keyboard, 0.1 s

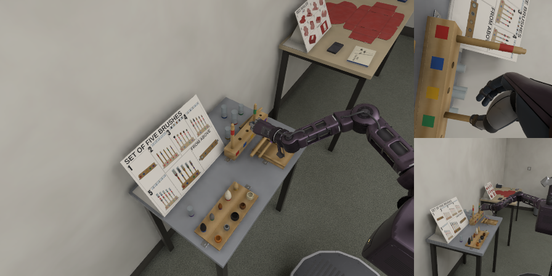R 164 928 816, 0 49 87, -97 -23 12, 23, tips 13 21 105, 20 57 105, 5 57 105, -8 34 55, -18 33 50. Base. Camera 1058, -5 77 63, 100 7 0

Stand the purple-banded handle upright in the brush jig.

> d6 f4 s2 k4 e1 j2 x1
